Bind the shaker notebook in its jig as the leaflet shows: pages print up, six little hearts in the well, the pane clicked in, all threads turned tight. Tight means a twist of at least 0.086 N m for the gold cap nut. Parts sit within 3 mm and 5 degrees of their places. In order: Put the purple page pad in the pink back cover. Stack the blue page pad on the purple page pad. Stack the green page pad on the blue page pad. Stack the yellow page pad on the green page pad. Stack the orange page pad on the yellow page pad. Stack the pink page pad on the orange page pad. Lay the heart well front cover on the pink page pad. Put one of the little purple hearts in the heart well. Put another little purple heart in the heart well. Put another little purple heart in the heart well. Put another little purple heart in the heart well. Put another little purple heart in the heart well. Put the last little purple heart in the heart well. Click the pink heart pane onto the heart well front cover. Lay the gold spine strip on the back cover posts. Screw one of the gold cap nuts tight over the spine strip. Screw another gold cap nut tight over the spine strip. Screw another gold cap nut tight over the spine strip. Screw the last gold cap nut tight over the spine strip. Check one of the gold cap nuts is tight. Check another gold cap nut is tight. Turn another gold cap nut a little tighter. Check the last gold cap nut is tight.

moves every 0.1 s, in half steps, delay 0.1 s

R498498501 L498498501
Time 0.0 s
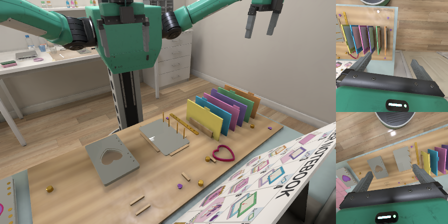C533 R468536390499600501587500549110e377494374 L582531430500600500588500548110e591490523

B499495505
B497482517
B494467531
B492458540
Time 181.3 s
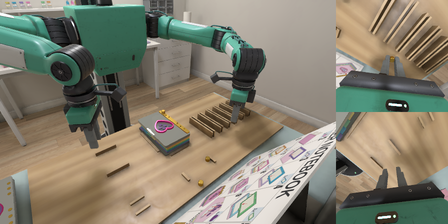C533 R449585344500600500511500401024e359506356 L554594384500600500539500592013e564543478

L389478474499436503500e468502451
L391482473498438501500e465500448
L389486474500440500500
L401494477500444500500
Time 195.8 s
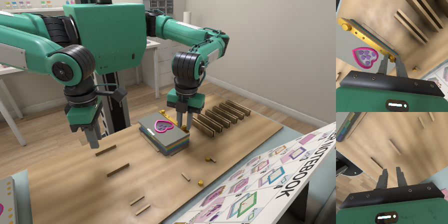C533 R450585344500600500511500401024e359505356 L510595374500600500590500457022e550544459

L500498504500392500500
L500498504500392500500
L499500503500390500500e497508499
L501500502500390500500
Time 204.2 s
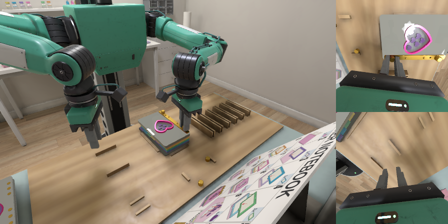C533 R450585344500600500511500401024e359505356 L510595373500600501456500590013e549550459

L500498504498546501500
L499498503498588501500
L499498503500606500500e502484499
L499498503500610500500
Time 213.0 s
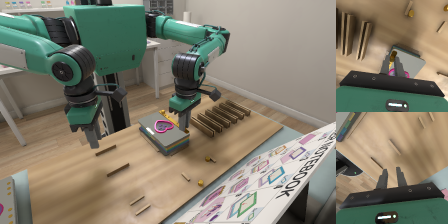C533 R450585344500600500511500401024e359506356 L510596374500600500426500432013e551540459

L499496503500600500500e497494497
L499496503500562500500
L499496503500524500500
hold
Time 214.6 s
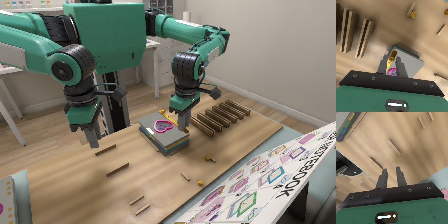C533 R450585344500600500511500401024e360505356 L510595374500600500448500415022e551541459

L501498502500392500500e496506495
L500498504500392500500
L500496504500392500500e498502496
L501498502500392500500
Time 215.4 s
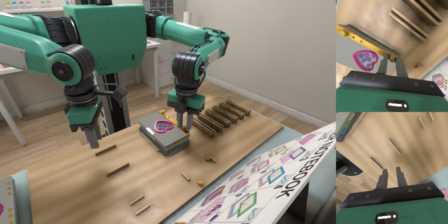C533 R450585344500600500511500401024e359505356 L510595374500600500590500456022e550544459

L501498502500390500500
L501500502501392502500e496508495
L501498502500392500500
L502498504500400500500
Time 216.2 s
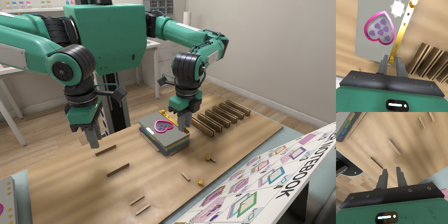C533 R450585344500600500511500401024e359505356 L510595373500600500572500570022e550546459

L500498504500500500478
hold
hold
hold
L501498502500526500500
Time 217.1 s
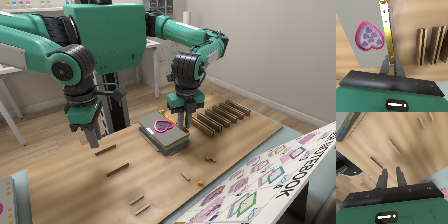C533 R450585344500600500511500401024e359505356 L510595374500600500598500522014e550545459

L499498503500610500500e498490496
L499498503500610500500
L499498503500610500500
L499498503500610500500
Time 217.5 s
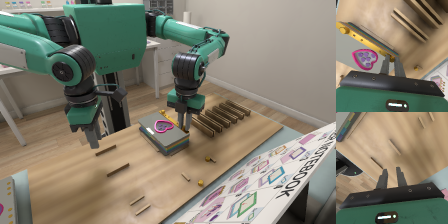C533 R450585344500600500511500401024e359505356 L510596374500600500582500442014e550543459

L499498503498610501500e498494496
L500498504499610503500
L500498504500610500500
L499498503500610500500e499490498
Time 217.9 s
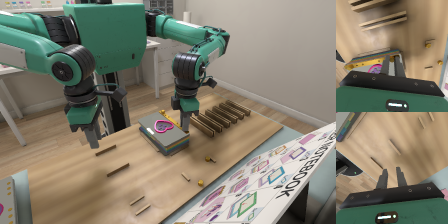C533 R450585344500600500511500401024e359505356 L510596374500600500512500401014e550542459

L499498503500610500500
L500498504500610500500
L499498503500610500500
L501498502498610501500
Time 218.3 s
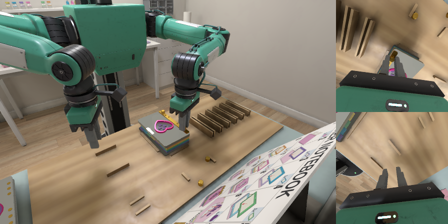C533 R449585344500600500511500401024e359505356 L510596374500600501442501418014e550541459

L501498502498610501500e499494498
L501498502500584500500
L499498503500540500500
hold
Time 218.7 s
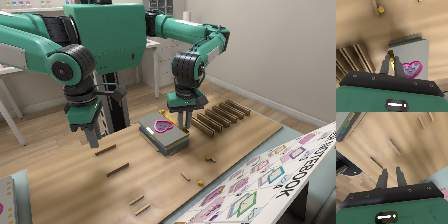C533 R450585344500600500511500401024e359505356 L510596374500600501401500483014e550540459

hold
R513500500500488500500 L499496503500500500511
R531502496500472500500
R559508488498452501500 L503486505
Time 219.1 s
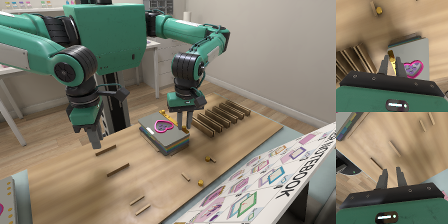C533 R452585344500600500517500402024e361505356 L510595374500600500401500485025e551540459

R583512484498432501503 L510476511498496501500
R597514481500420500500e597518490 L523468527498482501500
R603514481500412500500e606524495 L539464546500470500500
R603514481497412499500e608528501 L554472565500460500500
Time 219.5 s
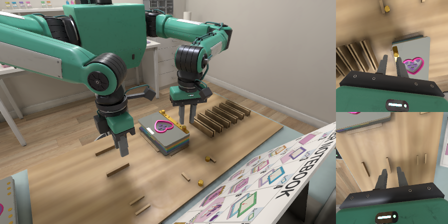C533 R470589339500600501566501425027e378508353 L514590377500600500403500476024e553538462

R602514482497412499500 L566482580501450502500
R603516479498410501500 L573486585501444502500e554498588
R603516479498412501500 L572490584500446500500e548494586
R604516478499410498500 L573490585500444500500e543494588
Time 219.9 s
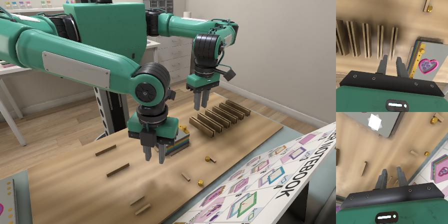C533 R493592335499600500599501483027e401514355 L528586394499600499419499441024e565536478

R601518480498412501500 L571490586502446499500
R594512479497420499500 L566484580500450500500
R580514483497432499500 L560488572500454500500
R550514488497454499500 L542492553503466501500
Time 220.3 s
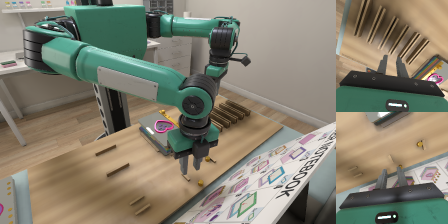C533 R516597330500600501589500545027e426526363 L544585412500600499449499414024e574535500

R526510495497474499500 L524494533503478501500
R506504495497488499500 L509496514
hold
hold
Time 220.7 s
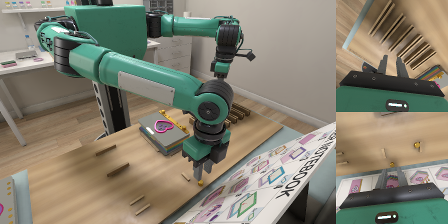C533 R522599329500600500580500561027e438531370 L549584418499600500462499408024e576535509

L497498499499500498500
hold
hold
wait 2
R494498501 L496498500
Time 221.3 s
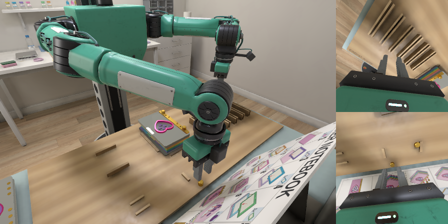C533 R522599329500600499580500561027e437531370 L549584418500600499462499408024e576535509

L495498498
R494498501 L495498498
hold
hold
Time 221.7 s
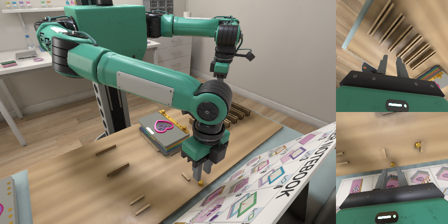C533 R521599329500600499580500561027e437531370 L549584418500600499461499408024e575535508

hold
R497504503
R498512505502500499500
R498524505
R498532505
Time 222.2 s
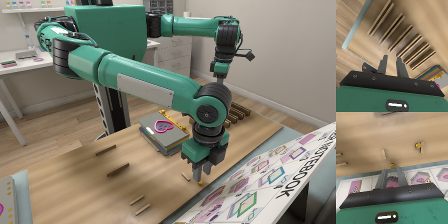C533 R521600329500600500580500561027e437532370 L549584418500600499461499408024e576535508

R497532503
R496526502
R496516502500502500500
R496508502
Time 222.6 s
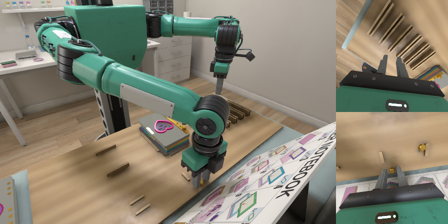C533 R521607330500600500580500561027e438536371 L549584418500600499461499408024e576535508

R496502502500500500500
hold
hold
R496498502500500500473
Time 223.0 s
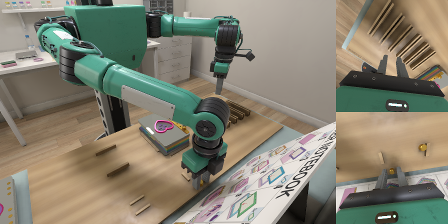C533 R522609330500600501580500560027e439537371 L549584418500600499461499408024e575535508

hold
hold
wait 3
R495494503
R494484505500498500500
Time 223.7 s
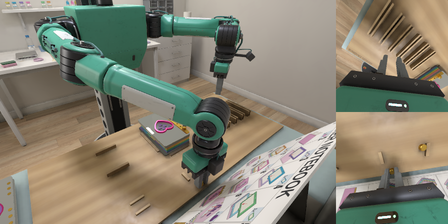C533 R522609330500600501580500560013e439537371 L549584418500600499462499408024e575535508

R492472512500496500500
R486460533500490500500
R478450557500482500500
R468450579500474500500
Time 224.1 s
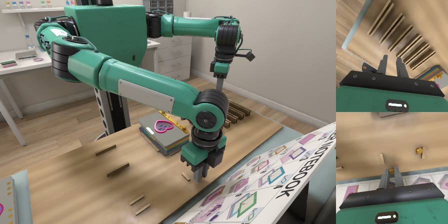C533 R521604333500600500577500563013e434532368 L549584418500600499461499408024e575535508

R464458594502470499500
R463462601502468499500
R463466601501466502500e461464487
R464474603501466502500e474472492
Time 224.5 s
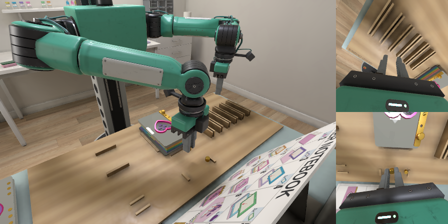C533 R513594352501600499562500579013e420522361 L549584418500600499462499408024e576535508

R463484605501466502500e480482494
R461492606501466502500e483482497
R460496604503468501500
R467502595503472501500
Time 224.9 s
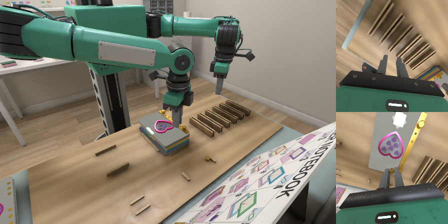C533 R505590375500600499539501592013e414515359 L549584418500600499462499408024e575535508

R471506580501474502500
R481508553500482500500
R488506527500492500500
R494504511
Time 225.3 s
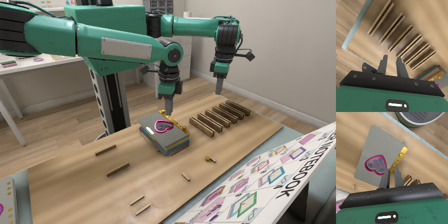C533 R499591391500600499523501597013e413515359 L549584418500600499462499408024e575535508

hold
hold
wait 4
R500498500
hold
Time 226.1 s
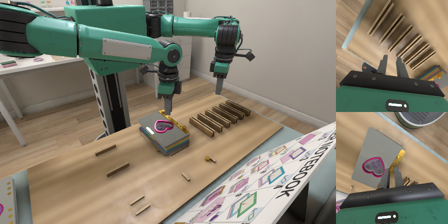C533 R499592393500600499521501598013e414515359 L549584418500600499461499408024e575535508

hold
hold
R496504502502498499500
R497512503503498501500
R496514502503500501500
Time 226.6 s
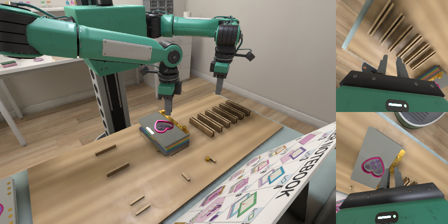C533 R499593393500600500520500598013e414515359 L549584418500600499462499408024e575535508

R498514501
R498512501
R496508502
R496504502
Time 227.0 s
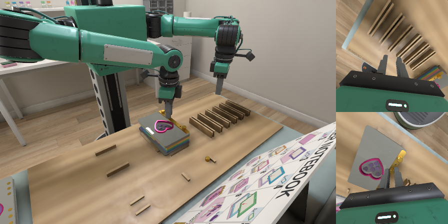C533 R499596393500600501520499598013e414517359 L549584418500600499462499408024e575535508

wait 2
R496502502
R498500501500508500500
R498500501500546500500e503492503
R498500501500588500500
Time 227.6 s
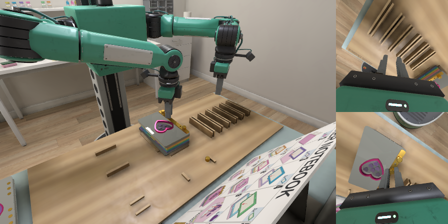C533 R499596393500600501527499596013e414517359 L549584418500600499462499408024e575535508

R498500501500606500500
R498500501500606500500
R498500501500610500500e504486505
R498500501500610500500
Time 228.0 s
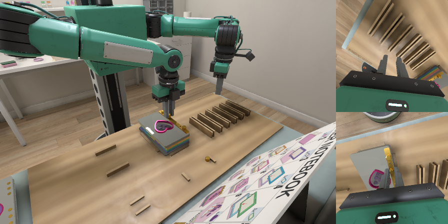C533 R499596393500600501588500548013e415515359 L549584418500600499461499408024e575535508

R498500501500608500500
R498500501500610500500e505482506
R498500501500608500500
R498500501500606500500
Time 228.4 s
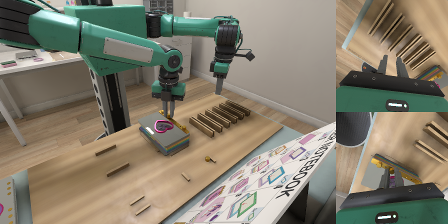C533 R499596393500600501594501466013e416511361 L549584418500600499461499408024e575535508

R498500501500608500500
R498500501500608500500e506480508
R498500501500610500500
R498500501500608500500
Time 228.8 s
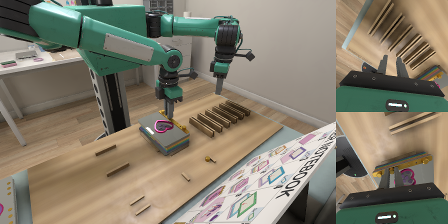C533 R499596393500600501539501408013e417507362 L549584418500600499462499408024e575535508

R498500501500608500500e510480511
R498498501500608500500
R498498501500608500500
R498498501500608500500
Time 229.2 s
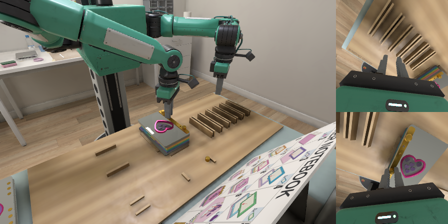C533 R499596393500600501457501410013e418501365 L549584418500600499462499408024e575535508

R498498501500608500500e512474516
R498498501500608500500
R498498501500608500500
R498498501500608500500
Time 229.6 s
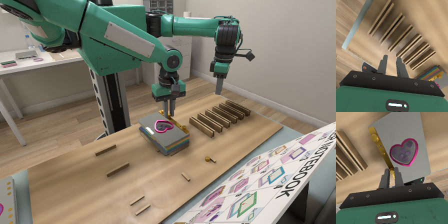C533 R499596393500600501404500471013e420496368 L549584418500600499462499408024e575535508

R498498501500610500500e515470524
R498498501500600500500
R498498501500562500500
hold
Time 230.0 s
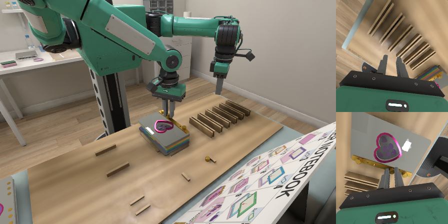C533 R499596393500600501411499545013e423489373 L549584418500600499461499408024e575535508

hold
R498498501500500500500
R498498501500500500510
R498498501500500500509
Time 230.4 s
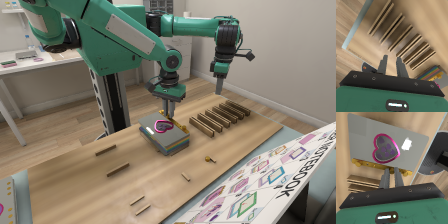C533 R499596393500600501413499549017e423488374 L549584418500600499462499408024e575535508

R498498501500492500500
R496498502500454500500
R496498500500412500500
R497500499500394500500
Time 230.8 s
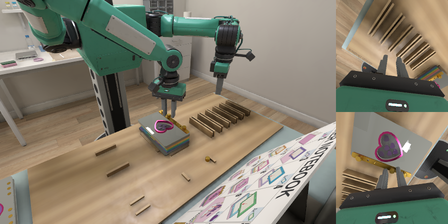C533 R499596393500600501403499526022e422489372 L549584418500600499462499408024e575535508

R497500499500392500500
R498498501499392498500e492530482
R496498502499392498500
R496500502500392500500
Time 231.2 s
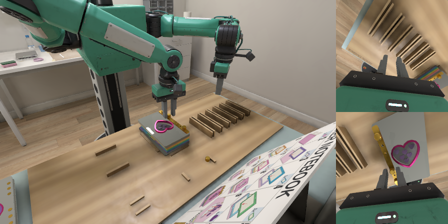C533 R499596393500600501416500446022e420496367 L549584418500600499461499408024e575535508

R497500499500390500500
R497498499500392500500e494526487
R498498501500392500500
R499500503499392498500
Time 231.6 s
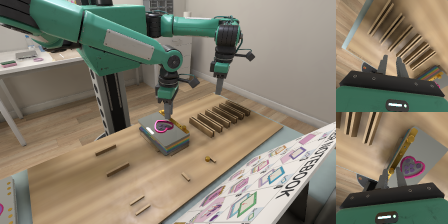C533 R499596393499600501484501401022e418502364 L549584418500600499462499408024e575535508

R496500500499392498500
R497498499500394500500e497520493
R498498501500390500500
R499498503500390500500
